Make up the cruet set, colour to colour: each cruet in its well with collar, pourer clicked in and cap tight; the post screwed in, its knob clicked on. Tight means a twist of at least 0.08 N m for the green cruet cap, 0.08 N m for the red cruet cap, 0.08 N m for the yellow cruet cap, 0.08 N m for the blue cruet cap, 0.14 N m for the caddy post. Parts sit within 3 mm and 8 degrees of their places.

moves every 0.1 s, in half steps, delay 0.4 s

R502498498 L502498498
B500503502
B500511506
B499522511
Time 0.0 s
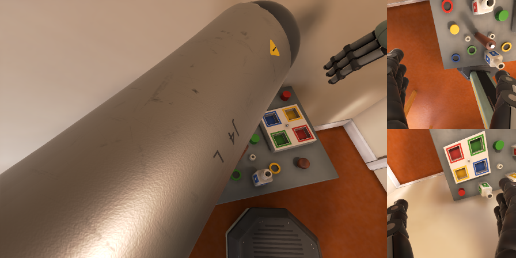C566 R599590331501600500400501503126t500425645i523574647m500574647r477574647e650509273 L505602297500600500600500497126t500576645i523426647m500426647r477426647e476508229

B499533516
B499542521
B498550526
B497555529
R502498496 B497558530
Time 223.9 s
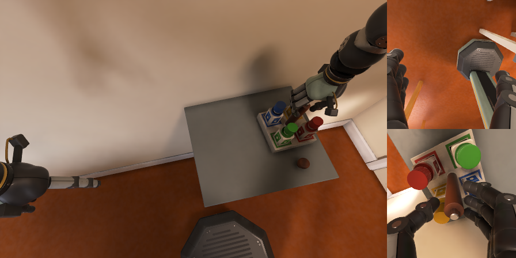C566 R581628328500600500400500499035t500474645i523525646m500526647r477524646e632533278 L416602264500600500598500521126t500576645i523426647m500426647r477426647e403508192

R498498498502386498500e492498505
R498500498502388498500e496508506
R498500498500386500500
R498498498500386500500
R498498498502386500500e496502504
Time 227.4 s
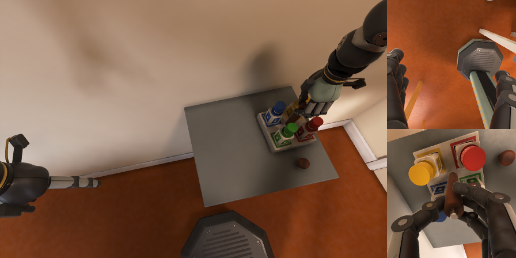C566 R581628329500600500492500400021t500483644i523511645m500522647r477510645e633537280 L416602264500600500598500521126t500576645i523426647m500426647r477426647e403508192

R502498494498612502500
R502500494498614500500e496498502
R500500494498614500500e494488500
R500498494500612500500
R500498494500612500500e500510504
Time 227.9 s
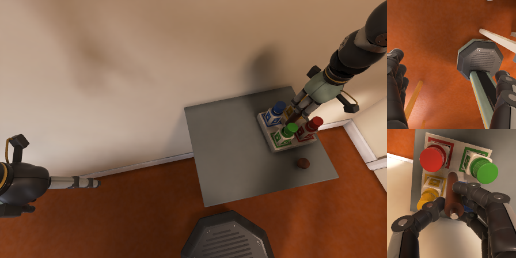C566 R581628328500600501414500449021t500484644i523510645m500522648r477510645e634537279 L416602264500600500598500521126t500576645i523426647m500426647r477426647e403508192

R498500496498614500500e494494502
R498500496498612502500
R498498496500612500500t500509497i500499500m500487496e498502502
R498498498500612500500
R498500498500606500500
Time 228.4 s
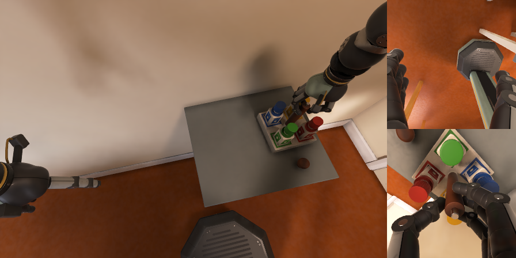C566 R581628327500600500414500551020t500484644i523510645m500522648r477510645e634538279 L416602264500600500598500521126t500576645i523426647m500426647r477426647e403508192

R498500498500566500500
R500498498500524500500t500509497
Rt500508497i500501500
hold
Rt500506498m500491497
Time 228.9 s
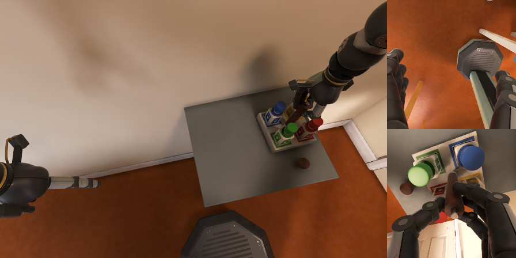C566 R581628327500600500506500600020t500484644i523510645m500522648r477510645e634539279 L416602264500600500598499521126t500576645i523426647m500426647r477426647e403508192

Rt500502499i500499500m500497499
R502500500500502500500t500499500i500499500m500501500
R502500500500504500500i500501500r500501500
R500500498500504500500t500499500m500501500r500502500
R500498498500504500500t500499500i500502500m500501500
R502498498500496500500t500497500i500504500m500503500r500504500e496494500
R502498498500454500500t500492500i500510501m500506499r500510501e496492500
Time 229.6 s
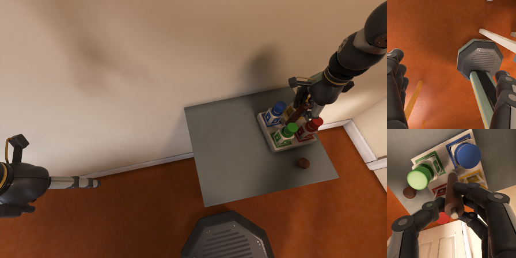C566 R581628327500600500511500599022t500483644i523510645m500523648r477510645e634540280 L416602264500600500598500521126t500576645i523426647m500426647r477426647e403508192

R502498498500410500500t500491500i500512501m500504499r500511501
R502498498500392500500t500494500i500510501m500502499r500510501e496486498
R502500500502388500500i500506501m500498500r500506501
R502498500502388500500i500503501m500497500e494486498
R504498500500386500500i500502501r500502501
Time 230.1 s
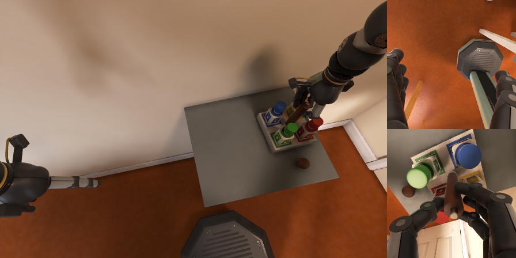C566 R581628327500600500507500600027t500480645i523512645m500525648r477513645e634539280 L416602264500600500598500521126t500576645i523426647m500426647r477426647e403508192

R502498500500386500500e490484501
R502500500502386500500
R500498502502386500500
R500498500502386500500e488484501
R498498500502388500500
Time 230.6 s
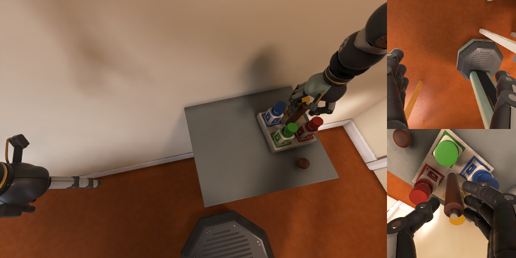C566 R581628328500600500413500550034t500474645i523524646m500526647r477524646e633535279 L416602264500600500598500521126t500576645i523426647m500426647r477426647e403508192

R500498500502388498500e492498505
R500498500502388498500
R498498500500386500500
R498500498500386500500e494502504
R498498498502388500500
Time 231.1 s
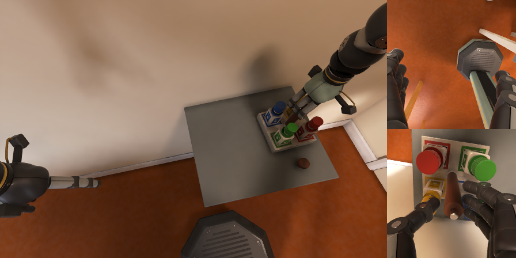C566 R581628328500600500414500448034t500474645i523525647m500525647r477525647e631531278 L416602264500600500598500521126t500576645i523426647m500426647r477426647e403508192

R500498498502386500500
R498498496502388500500e494500504
R498498496502388500500
R500500496502386500500
R500498496502386498500e498506504
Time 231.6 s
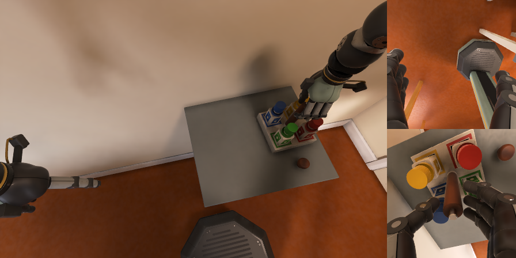C566 R581628328500600500504500400034t500474645i523525647m500525647r477525647e631531279 L416602264500600500598499521126t500576645i523426647m500426647r477426647e403508192

R500498496502386498500
R502500496500388500500
R500498496500388500500e498502502
R502498496502388500500
R502500496502394500500t500501500i500498500m500498500r500498500
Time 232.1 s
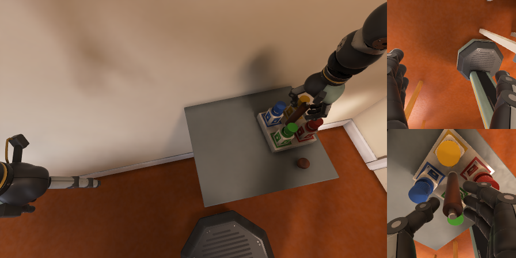C566 R580628328500600501589500455034t500474645i523525647m500525647r477525647e631531279 L416602264500600500598500521126t500576645i523426647m500426647r477426647e403508192

R502498496500432500500t500505500i500495500m500494500r500494500
R502498496500474500500t500508500i500491500m500491500r500495500
R500498498500494500500t500509500i500495500m500494500r500495500
R500498498500498500500t500504500i500495500m500500499r500495500
R500498498500498500500t500504500i500496500r500495500
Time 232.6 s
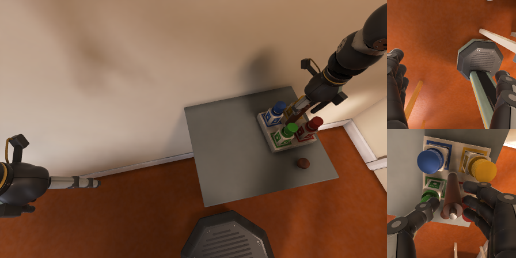C566 R580628328500600500584500554034t500474645i523524647m500525647r477525647e631531278 L416602264500600500598500521126t500576645i523426647m500426647r477426647e403508192

R500500498500504500500t500502499i500498499m500495498r500499499
R500500498500544500500t500506498i500497499m500491499r500498499
R500498500500590500500t500510496i500496498m500489498r500496498
R500498500500610500500t500511496
R500500500500614500500t500511496i500496499m500489497r500496499
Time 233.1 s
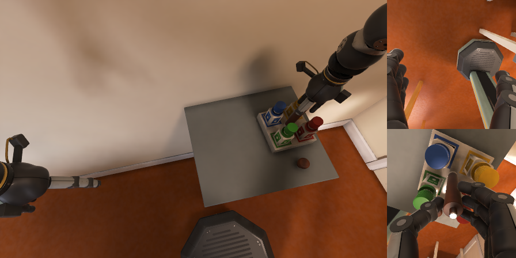C566 R580628327500600500577500564024t500481645i523517647m500523647r477517647e631530278 L416602264500600500598500521126t500576645i523426647m500426647r477426647e403508192

R502498500498612502500m500488497
R504498500498614502500i500498500e502512504
R504500500500612500500t500511496i500498500r500499500
R504498500500614500500
R504498500498614500500
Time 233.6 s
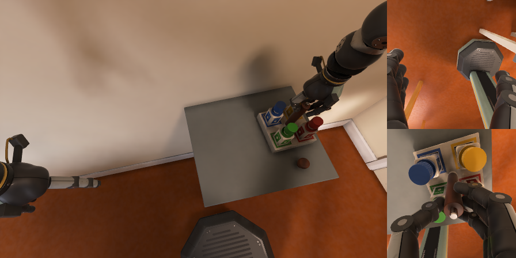C566 R580628328500600501600500494021t500483644i523512645m500521647r477513645e632534279 L416602264500600500598500521126t500576645i523426647m500426647r477426647e403508192

R504500498498612502500e496498502
R504500498500612500500e496488498
R504498496500614500500
R504498496500614500500
R504500496500614502500e498496500
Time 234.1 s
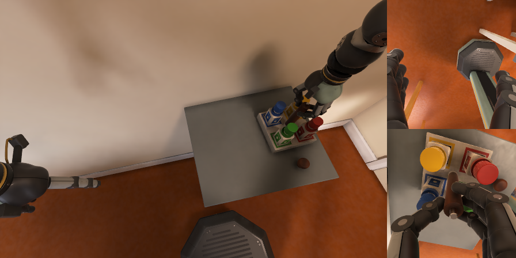C566 R580628329500600500543500410020t500483644i523509645m500521648r477511645e633538280 L416602264500600500598499521126t500576645i523426647m500426647r477426647e403508192

R504500496498612502500
R504498494498612500500t500509497i500501500e498502502
R502500494498612500500
R502500494500614500500e496494500
R502498494500614500500
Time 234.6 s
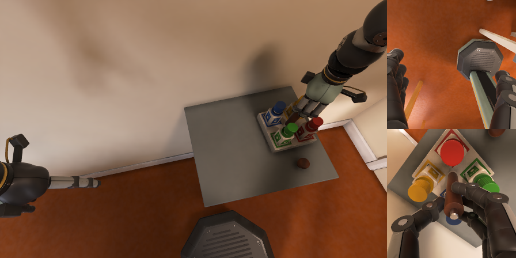C566 R581628329500600500442500418020t500483644i523509645m500521648r477511645e633537280 L416602264500600500598500521126t500576645i523426647m500426647r477426647e403508192

R500498494500614500500e498502502
R500500494498614502500e498498500
R500500496498612502500e494492500
R498498496500614500500
R498498496500612500500t500507497r500501500
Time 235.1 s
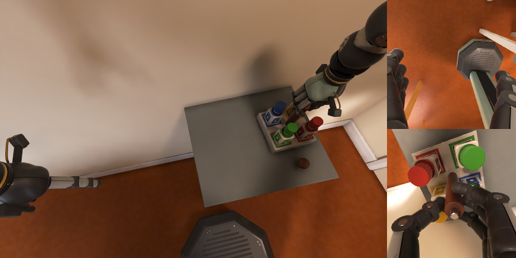C566 R581628328500600500401500510021t500483644i523510645m500522648r477511645e634537279 L416602264500600500598500521126t500576645i523426647m500426647r477426647e403508192

R498500496498614500500e498510506
R498500498498606500500i500501500
R498500498500568500500
hold
Rt500509497i500499500r500499500
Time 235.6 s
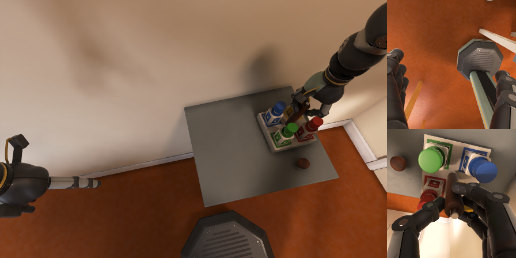C566 R581628327500600500461500592021t500484644i523510645m500522648r477511645e634538279 L416602264500600500598500521126t500576645i523426647m500426647r477426647e403508192

Rt500508497
R502498498500500500500t500505498i500501500m500492497r500501500
R502498498500502500500t500501499i500501500m500497499r500501500
Rt500499500m500501500
R500500498500504500500i500501500r500501500
Rt500499500i500502500m500501500r500501500
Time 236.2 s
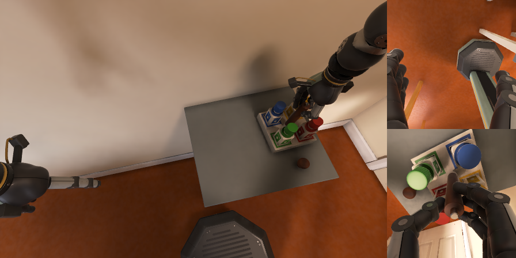C566 R581629327500600500510500599021t500483644i523510645m500522648r477512645e634540280 L416602264500600500598500521126t500576645i523426647m500426647r477426647e403508192

R502498498500504500500t500499500m500501500r500502500
R502498498500496500500t500497500i500504500m500503500r500504500
R502498500500454500500t500493500i500509501m500505499r500508501
R502498500500410500500t500493500i500511501m500504499r500509501e494490500
R502498498502392500500i500509501m500501499r500508501
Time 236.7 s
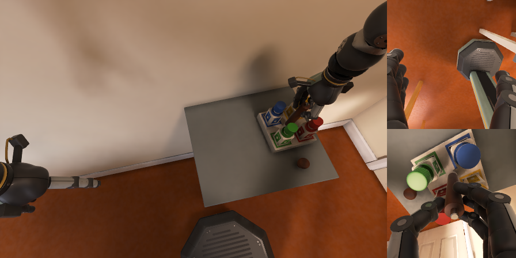C566 R581629327500600500513500599024t500482644i523512645m500524648r477513645e634540280 L416602264500600500598500521126t500576645i523426647m500426647r477426647e403508192

R502498498502388500500i500506501m500498499e494484498
R502498500502386500500r500503501
R502498500500388500500m500498500
R502500500500386500500t500499500e490486501
R502498500502388500500
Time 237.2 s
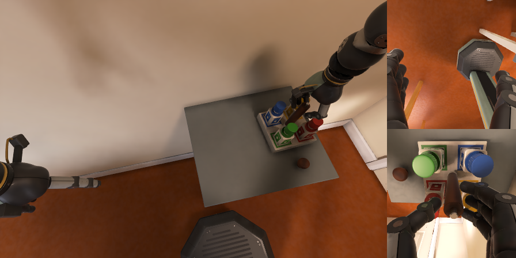C566 R581629327500600500460500592035t500475645i523522646m500528647r477522646e634538279 L416602264500600500598500521126t500576645i523426647m500426647r477426647e403508192

R500498500502386500500
R500498500502386498500e488484501
R500500500502386498500
R500498500502388500500
R500498500500388500500e494500504
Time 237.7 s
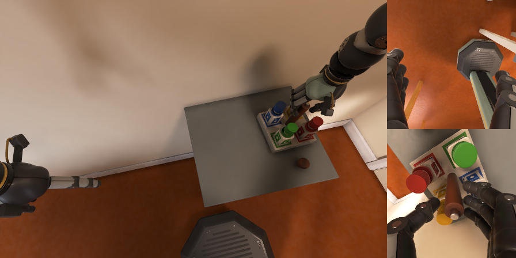C566 R581629328499600500400499510034t500474645i523524646m500525647r477525647e633535279 L416602264500600500598500521126t500576645i523426647m500426647r477426647e403508192

R498498500500386500500
R498500498502386500500
R498500498502388500500e496502504
R498498498502388498500
R498498498502388500500
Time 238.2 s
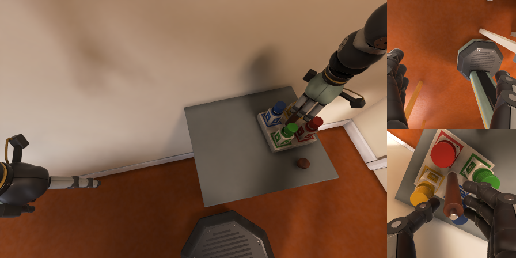C566 R581628328500600500443500418034t500474645i523524646m500525647r477525647e631532278 L416602264500600500598500521126t500576645i523426647m500426647r477426647e403508192

R498498496502386500500e498504502
R500498496502388500500
R502498496500386500500
R500498496502386498500e496502504
R500498496502386500500
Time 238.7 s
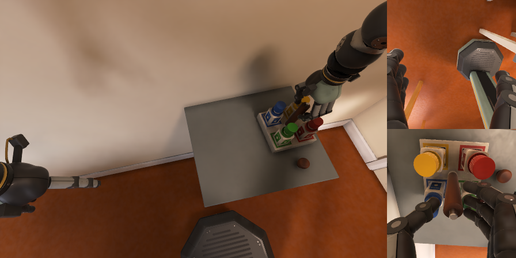C566 R580629328500600500545500410034t500474645i523525646m500525647r477525647e630531279 L416602264500600500598500521126t500576645i523426647m500426647r477426647e403508192

R502500494500388500500
R502500496502388500500e498504502
R502498496502396500500t500501500i500499500m500498500r500498500
R502498496500434500500t500504500i500495500m500494500r500495500
R500498498500474500500t500508500i500492500m500491500
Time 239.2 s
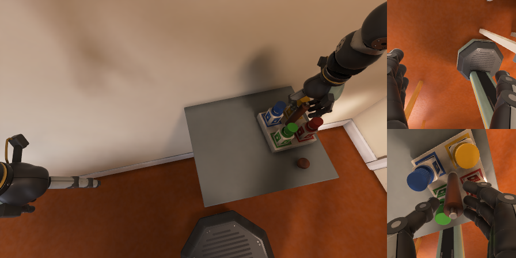C566 R580628328500600500600500496034t500474645i523525646m500525647r477525647e631531279 L416602264500600500598500521126t500576645i523426647m500426647r477426647e403508192

R500498498500494500500t500510500i500496500m500495500r500495500
R500498498500496500500t500504500i500495500m500500499r500495500
Rt500504500i500496500m500501499r500495500
R500498498500506500500t500501500i500499500m500496499r500499500
R500498498500546500500t500506498i500498499m500492499r500498499
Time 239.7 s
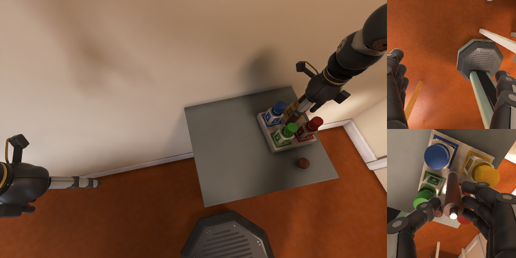C566 R580629327500600500578500563028t500476645i523521646m500522647r477521647e631531278 L416602264500600500598500521126t500576645i523426647m500426647r477426647e403508192

R500500500500588500500t500510496i500497498m500489498r500497498
R500500500500608500500t500512495i500496498r500496498
R502500500500614500500i500496499m500489497r500496499
R502500500500614502500e500514506
R504498500498614502500
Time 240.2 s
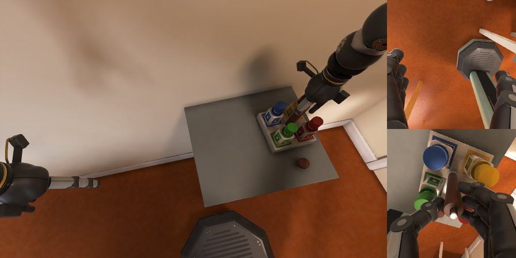C566 R580628327500600500585500553023t500481645i523516646m500522647r477517646e631532279 L416602264500600500598500521126t500576645i523426647m500426647r477426647e403508192

R504498500498614502500m500488497
R504500500498614500500i500499500
R504500498500614500500e498506504
R504498498500612500500e494490500
R504498498500612500500
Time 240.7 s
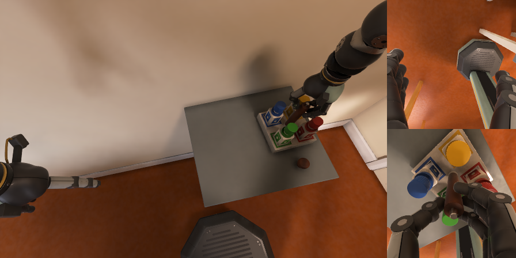C566 R580629328500600500589500454021t500483644i523512645m500522647r477512645e632536280 L416602264500600500598499521126t500576645i523426647m500426647r477426647e403508192

R504500496500614500500e500506502
R504500496500614502500e500500500
R504498496498612502500e498492498
R504498496498612502500
R502500494500614500500
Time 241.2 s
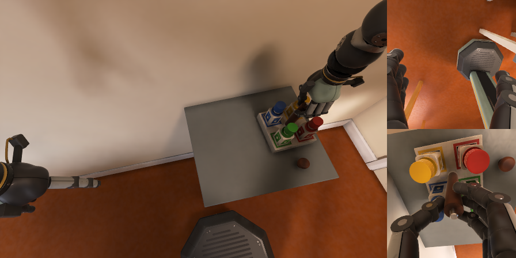C566 R581629329500600500502500400021t500483644i523511645m500522647r477512645e633537280 L416602264500600500598499521126t500576645i523426647m500426647r477426647e403508192

R502500494500612500500e496498502
R502498494498614500500e494490500
R500498494498612500500
R500500496500612500500e500510504
R500500496500612500500e496492500
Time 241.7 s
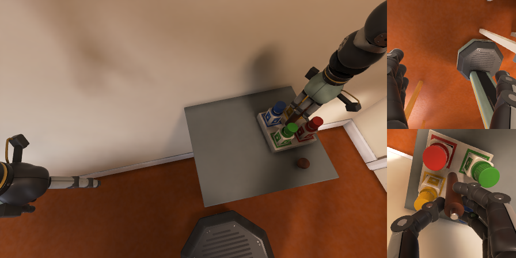C566 R581629328500600500414500449021t500483644i523511645m500522647r477512645e634539279 L416602264500600500598499521126t500576645i523426647m500426647r477426647e403508192

R500498496500614502500
R498498496498614500500e500504502
R498500496498614500500
R498500498500612500500e492492503
R498498498500606500500
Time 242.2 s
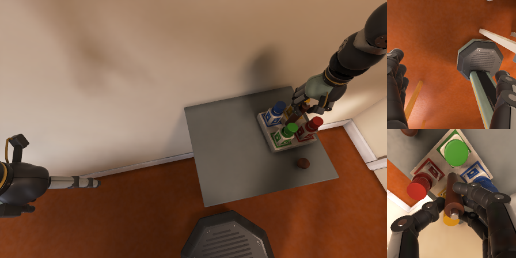C566 R581629328500600500414500550020t500484644i523511645m500522647r477512645e634537279 L416602264500600500598500521126t500576645i523426647m500426647r477426647e403508192

R500498498500566500500
hold
R502498498500504500500
hold
hold
